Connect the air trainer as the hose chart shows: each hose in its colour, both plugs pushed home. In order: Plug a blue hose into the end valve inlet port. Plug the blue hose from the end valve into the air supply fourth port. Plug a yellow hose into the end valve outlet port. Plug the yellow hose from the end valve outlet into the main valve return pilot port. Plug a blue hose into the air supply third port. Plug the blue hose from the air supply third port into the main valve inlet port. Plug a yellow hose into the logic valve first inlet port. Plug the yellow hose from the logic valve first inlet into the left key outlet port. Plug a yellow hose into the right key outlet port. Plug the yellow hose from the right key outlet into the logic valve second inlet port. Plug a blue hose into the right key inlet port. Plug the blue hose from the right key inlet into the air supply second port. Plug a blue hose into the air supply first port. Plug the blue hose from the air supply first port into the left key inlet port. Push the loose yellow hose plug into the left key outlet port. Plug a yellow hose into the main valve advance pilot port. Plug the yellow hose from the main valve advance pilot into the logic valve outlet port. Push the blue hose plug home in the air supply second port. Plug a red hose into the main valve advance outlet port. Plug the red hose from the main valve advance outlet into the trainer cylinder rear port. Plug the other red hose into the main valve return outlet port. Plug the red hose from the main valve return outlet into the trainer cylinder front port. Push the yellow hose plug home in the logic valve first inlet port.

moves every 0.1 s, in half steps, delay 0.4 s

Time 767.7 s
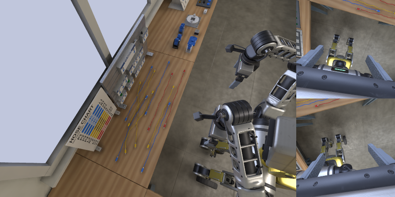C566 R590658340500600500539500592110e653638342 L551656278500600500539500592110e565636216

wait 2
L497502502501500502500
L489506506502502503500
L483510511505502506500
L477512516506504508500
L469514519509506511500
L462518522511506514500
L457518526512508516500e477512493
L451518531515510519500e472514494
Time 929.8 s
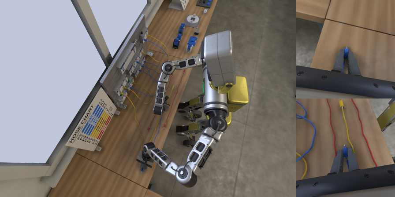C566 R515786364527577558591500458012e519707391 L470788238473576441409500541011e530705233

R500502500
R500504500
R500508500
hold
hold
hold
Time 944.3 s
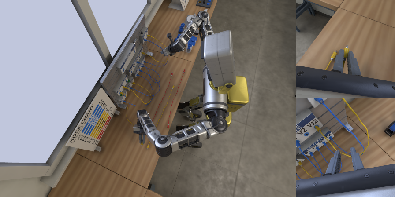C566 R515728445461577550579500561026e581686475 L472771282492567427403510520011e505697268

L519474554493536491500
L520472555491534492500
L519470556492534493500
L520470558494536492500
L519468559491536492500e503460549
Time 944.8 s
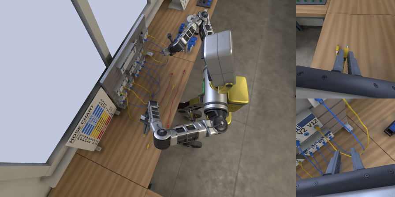C566 R515728445461577550579500561026e581686475 L477763297471563428416520551011e503691276

L520468561491536492500e506454553
L519468564492536493500e509460547
L521466565492536493500e514460550
L520466568491536492500e519452554
L520466571491536492500e519458546
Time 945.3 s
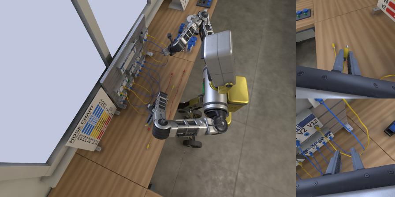C566 R515728445461577550579500561026e581686475 L483755313452560436440531574011e503683286

L517468573491536492500
L515474574494536492500
L511480578494536492500
L504486583492536493500
L496500585492536493500
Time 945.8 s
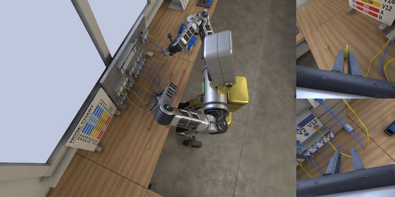C566 R515728445461577550579500561026e581686475 L488745331437559451471541587011e507672301

L484518584491536492500
L470538575491536492500
L457554565494536492500e488542517
L444564555495534494500e482550506
L433568545495530494500
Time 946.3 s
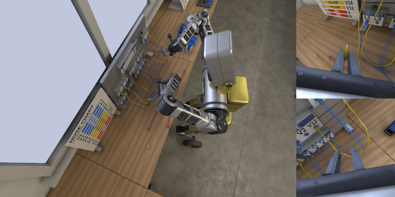C566 R515728445461577550579500561026e581686475 L489743354427562470504548587011e510669312

L424568527496520495500
L416566510
L411560496e483564488
L413550490e482568481
L433536486
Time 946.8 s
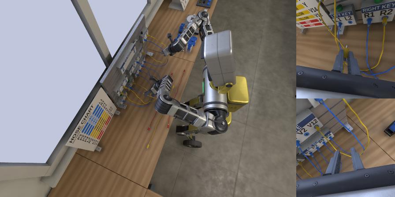C566 R515728445461577550579500561026e581686475 L475758369425565487533553578011e508680317

L456522489
L478510492
hold
hold
L500500500
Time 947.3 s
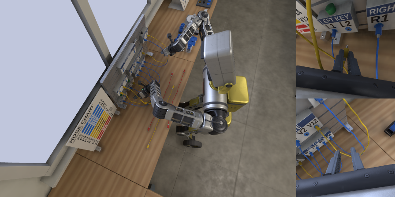C566 R515728445461577550579500561026e581686475 L454771369425566489535553578011e504695315

L498500501
L487502506500500503500
L473502511501502504500
L466502514
L466500514e502522509
L473500514501500502500e501526504
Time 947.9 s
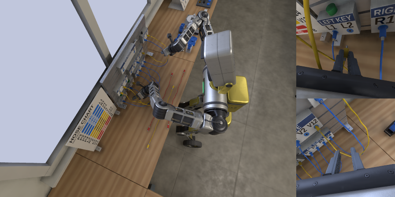C566 R515728445461577550579500561026e581686475 L452772368425565489534553578011e504696315

Re502492499 L480500510e501522504
L489498506
L496498501
hold
hold
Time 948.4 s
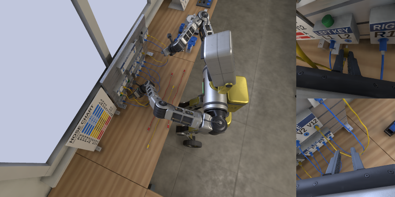C566 R515728445461577550579500561026e581686475 L444773371424564489534553578011e505701317

L491500502499500498500
L484500505
L483500508
L479498509
L474498513
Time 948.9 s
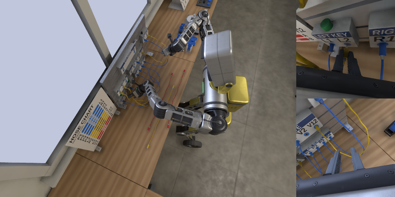C566 R515728445461577550579500561026e581685474 L443772372423563490534553578011e505703318

L470498513
hold
L481498508
L490498503
L500500497
